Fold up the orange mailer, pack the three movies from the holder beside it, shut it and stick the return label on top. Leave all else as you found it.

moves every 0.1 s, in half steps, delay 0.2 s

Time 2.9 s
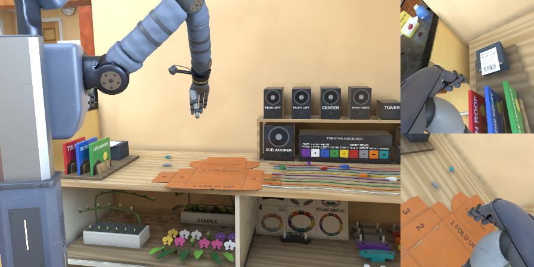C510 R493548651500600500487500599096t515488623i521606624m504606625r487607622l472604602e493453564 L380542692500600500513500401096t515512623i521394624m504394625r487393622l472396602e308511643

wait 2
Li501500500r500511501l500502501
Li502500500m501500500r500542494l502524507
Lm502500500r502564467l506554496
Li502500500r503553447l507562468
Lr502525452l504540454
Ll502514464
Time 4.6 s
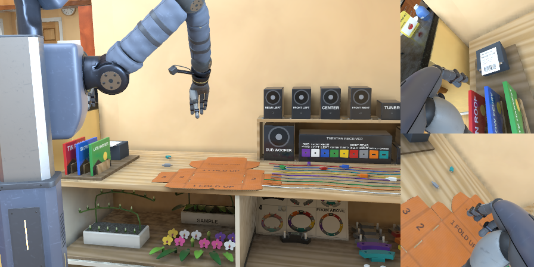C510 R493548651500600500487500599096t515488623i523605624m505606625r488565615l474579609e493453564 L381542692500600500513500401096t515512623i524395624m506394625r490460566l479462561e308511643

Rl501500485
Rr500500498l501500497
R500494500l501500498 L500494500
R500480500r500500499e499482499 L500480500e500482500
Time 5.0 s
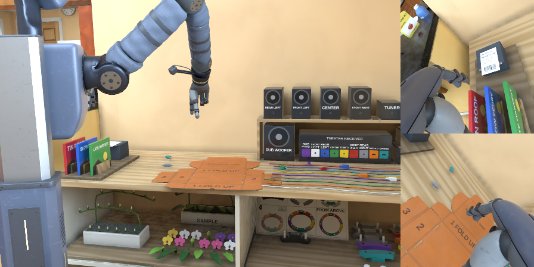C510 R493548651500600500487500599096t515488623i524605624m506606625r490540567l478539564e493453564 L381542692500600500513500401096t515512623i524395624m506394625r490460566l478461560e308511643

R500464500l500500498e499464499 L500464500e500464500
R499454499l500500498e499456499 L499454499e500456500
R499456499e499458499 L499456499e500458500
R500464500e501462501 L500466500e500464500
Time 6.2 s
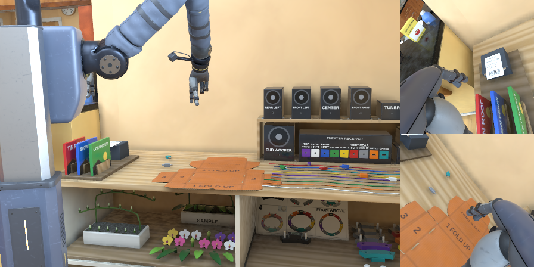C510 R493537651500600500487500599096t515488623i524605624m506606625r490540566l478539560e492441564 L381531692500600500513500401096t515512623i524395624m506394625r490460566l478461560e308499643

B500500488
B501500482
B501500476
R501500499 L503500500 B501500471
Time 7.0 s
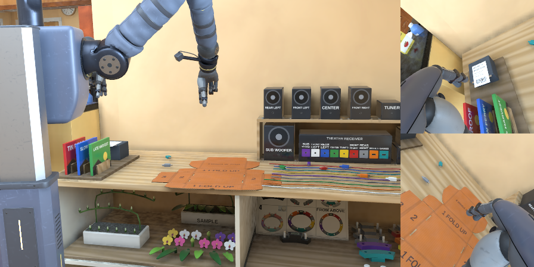C510 R503537639500600500497500600096t515488623i524605624m506606625r490540566l478539560e493441553 L395531692500600500503500400096t515512623i524395624m506394625r490460566l478461560e318499650

B502500447
B502500443
L501500499 B502500439
B502500435
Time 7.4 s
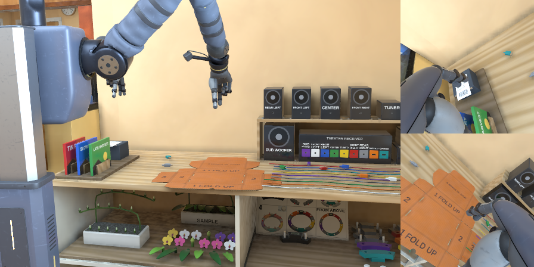C510 R514537621500600500512500599096t515488623i524605624m506606625r490540566l478539560e492441537 L415531688500600500488500401096t515512623i524395624m506394625r490460566l478461560e333499659

B502500431
B503500428
B503500425
B503500422
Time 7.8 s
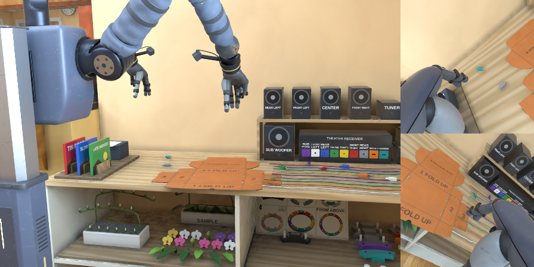C510 R525537594500600500531500595096t515488623i524605624m506606625r490540566l478539560e487441515 L441531679500600500469500405096t515512623i524395624m506394625r490460566l478461560e355499666

B503500420
R500498497 B503500418
B502500416
L499498499 B502500415
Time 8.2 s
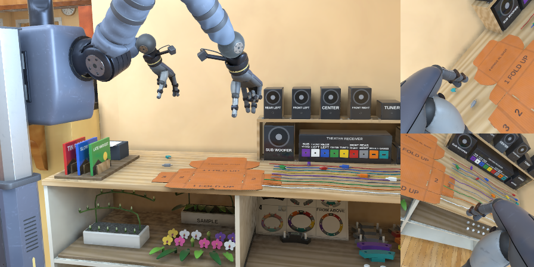C510 R531537560500600500552500585096t515488623i524605624m506606625r490540566l478539560e476441492 L469531662500600500448500415096t515512623i524395624m506394625r490460566l478461560e382499670

B503500414
B503500414
L500500500 B503500413
L500500500 B503500414
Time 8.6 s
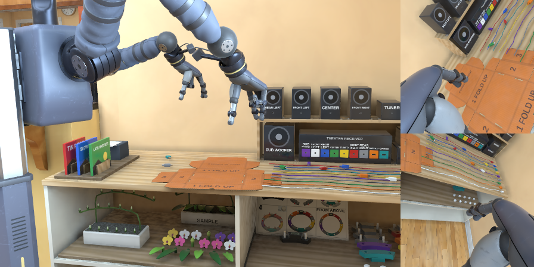C510 R528537521500600500572500569096t515488623i524605624m506606625r490540566l478539560e457441470 L494531636500600500428500431096t515512623i524395624m506394625r490460566l478461560e412499666

B503500414
B503500415
B503500416
B503500419
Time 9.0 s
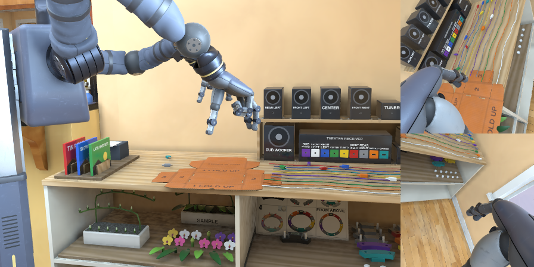C510 R515537485500600500588500548096t515488623i524605624m506606625r490540566l478539560e434441453 L512531604500600500412500452096t515512623i524395624m506394625r490460566l478461560e440499654

R499500501 B503500421
B503500423
B503500425
B502500429
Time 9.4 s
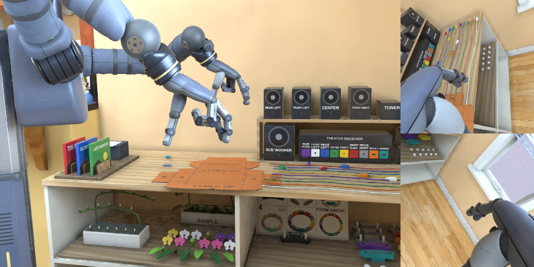C510 R494537454500600500597500525096t515488623i524605624m506606625r490540566l478539560e408441444 L521531571500600500403500475096t515512623i524395624m506394625r490460566l478461560e464499637

B502500433
B502500437
B503500440
L500500503 B502500444
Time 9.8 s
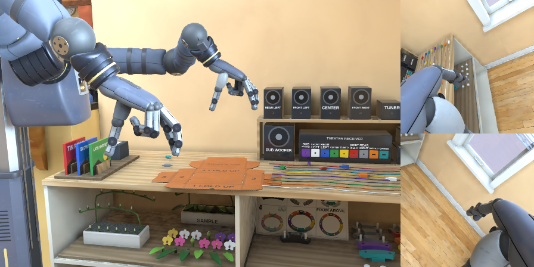C510 R470537432500600500600500504096t515488623i524605624m506606625r490540566l478539560e384441441 L522531540500600500400500496096t515512623i524395624m506394625r490460566l478461560e480499617

R501500501 B502500448
R501498501 B502500454
B502500459
R501500501 L501500501 B501500463
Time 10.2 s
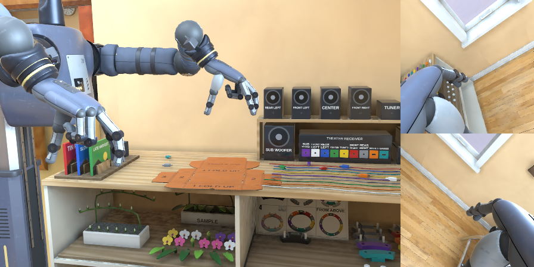C510 R449537419500600500599500486096t515488623i524605624m506606625r490540566l478539560e365441442 L518531516500600500401500513096t515512623i524395624m506394625r490460566l478461560e490499599

B501500468
B501500474
L500500503 B501500480
B500500485
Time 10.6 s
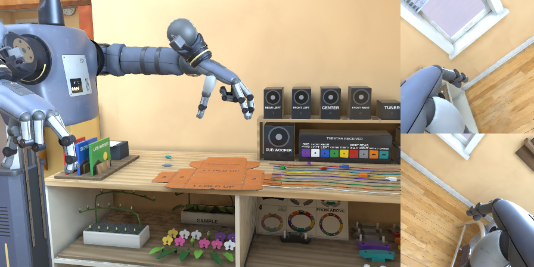C510 R433537412500600500597500475096t515488623i524605624m506606625r490540566l478539560e353441445 L513531501500600500403500525096t515512623i524395624m506394625r490460566l478461560e495499587

R504498502 L503500503 B500500491
B501500496
B507500499
L501500501 B518500500
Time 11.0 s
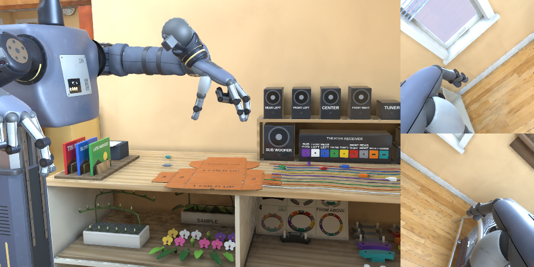C510 R427537410500600500596500470096t515488623i524605624m506606625r490540566l478539560e348441446 L510531495500600500404500529096t515512623i524395624m506394625r490460566l478461560e496499582

B531500500
R509504498 B543500499
B552500499
B559500499
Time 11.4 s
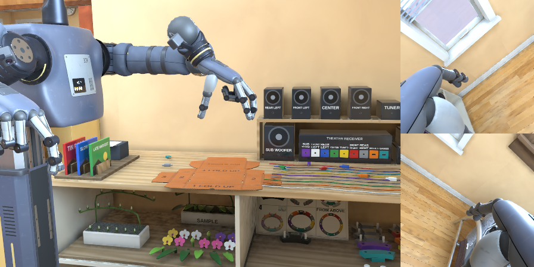C510 R432536408501600500596499470096t515488623i524605624m506606625r490540566l478539560e355441444 L516530494501600500404501529096t515512623i524395624m506394625r490460566l478461560e503499580

B562500499
B561500499
B557500499
B550500499
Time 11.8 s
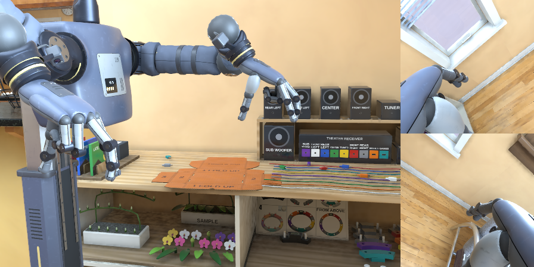C510 R457537400500600500595500470096t515488623i524605624m506606625r490540566l478539560e378441437 L541531486500600500404500530096t515512623i524395624m506394625r490460566l478461560e527499572

B541500499
B529500500
B516500500
B505500502
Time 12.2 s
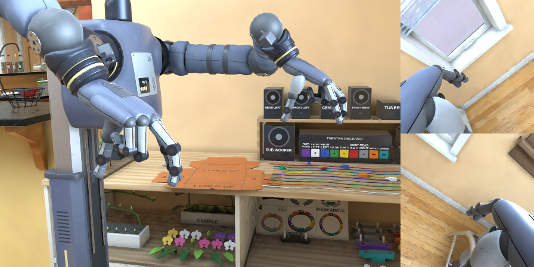C510 R479537393500600500595500470096t515488623i524605624m506606625r490540566l478539560e399441430 L563531479500600500405500530096t515512623i524395624m506394625r490460566l478461560e548499565

B500500506
B499500514
B500500521
R507500502 B501500528
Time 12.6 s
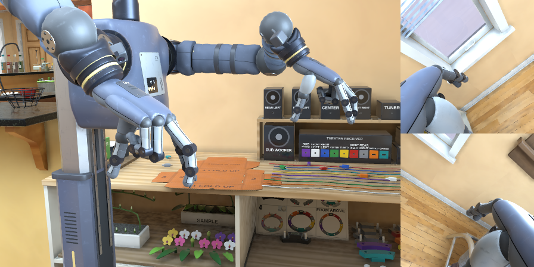C510 R482537392500600500596500470096t515488623i524605624m506606625r490540566l478539560e403441429 L566531478500600500404500529096t515512623i524395624m506394625r490460566l478461560e552499564

L505502503 B501500533
B501500539
B502500544
R499500501 B502500550
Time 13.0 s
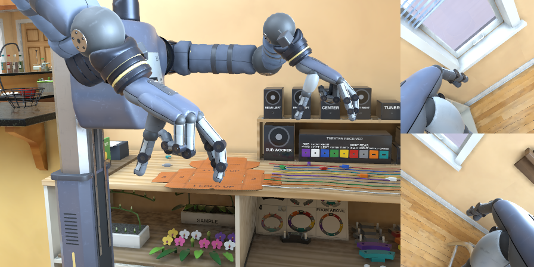C510 R494537396500600500598500478096t515488623i524605624m506606625r490540566l478539560e412441427 L571531488500600500402500522096t515512623i524395624m506394625r490460566l478461560e550499573

B502500555
R504500502 B502500560
B502500564
B502500569
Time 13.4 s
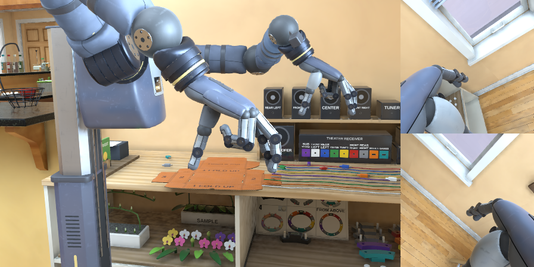C510 R515537406500600500600500493096t515488623i524605624m506606625r490540566l478539560e430441424 L577531508500600500400500507096t515512623i524395624m506394625r490460566l478461560e544499589

L500498503 B502500573
L500500503 B502500576
R501500501 B503500578
B503500580
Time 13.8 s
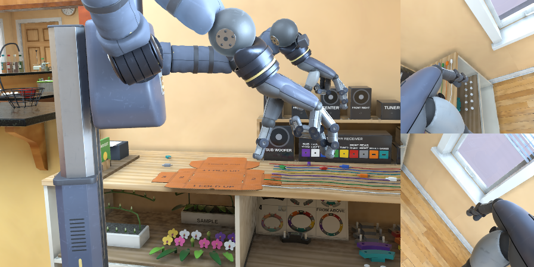C510 R542537424500600500599500513096t515488623i524605624m506606625r490540566l478539560e455441424 L582531537500600500401500487096t515512623i524395624m506394625r490460566l478461560e533500609

B503500582
B503500584
B503500585
L499498501 B503500585
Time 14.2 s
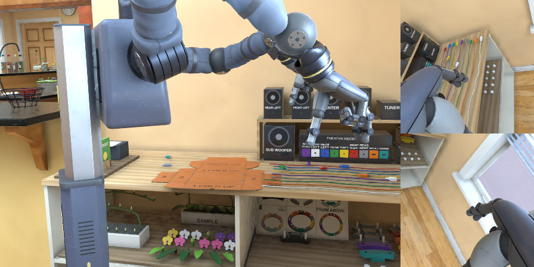C510 R568537452500600500593500537096t515488623i524605624m506606625r490540566l478539560e484441431 L580531571500600500407500463096t515512623i524395624m506394625r490460566l478461560e514500630

B503500585
B503500584
B502500583
B502500581
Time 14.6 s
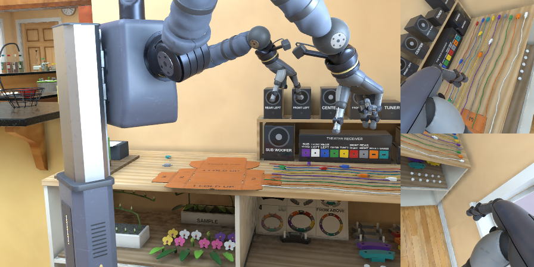C510 R587537488500600500581500559096t515488623i524605624m506606625r490540566l478539560e511441446 L568531606500600500420500441096t515512623i524395624m506394625r490460566l478461560e490500646

B503500578
B503500575
B503500572
B502500568
